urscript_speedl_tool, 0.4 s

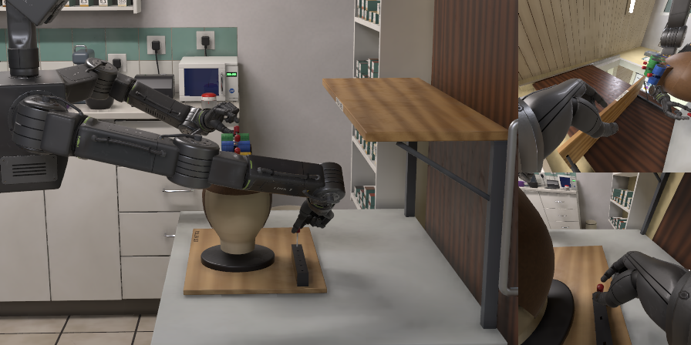R 88 570 1890, -51 82 27, 47 0 88, 12, tips 13 22 105, 13 57 106, 5 37 62, -8 34 55, -18 33 50. L -62 395 2204, 72 35 -60, -2 87 48, 21, tips 12 -16 105, 12 -62 105, 6 -37 62, -8 -34 56, -18 -33 50. Camera 661, 0 23 97, 100 0 0

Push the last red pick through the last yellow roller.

speedl(in_tool([-0.005, 0.000, 0.004, 0.00, 0.00, 0.00]), a=5) # right
rq_move(251) # right
set_thumb([0.000, 0.017, -0.002]) # right
set_index([0.001, -0.020, -0.002]) # right
set_middle([0.000, 0.000, 0.000]) # right
set_ring([0.000, 0.000, 0.000]) # right
set_little([0.000, 0.000, 0.000]) # right
speedl(in_tool([0.000, 0.000, 0.000, 0.00, 0.00, 0.00]), a=5) # left
rq_move(189) # left
set_thumb([0.000, 0.000, 0.000]) # left
set_index([0.000, 0.000, 0.000]) # left
set_middle([0.000, 0.000, 0.000]) # left
set_ring([0.000, 0.000, 0.000]) # left
set_little([0.000, 0.000, 0.000]) # left
